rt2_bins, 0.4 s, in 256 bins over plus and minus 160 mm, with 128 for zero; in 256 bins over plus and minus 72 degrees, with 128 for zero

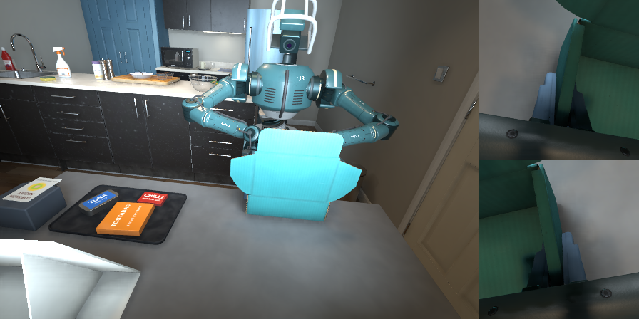R 577 -115 29, 54 1 -84, 3 -100 2, 9. L 582 125 29, 55 1 -84, 2 -100 1, 9. Base. Camera 1186 -106 477, -89 -7 -46, -10 99 5

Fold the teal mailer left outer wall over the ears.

0 150 103 128 128 128 127 255 153 103 132 128 128 127 255 128 128 128
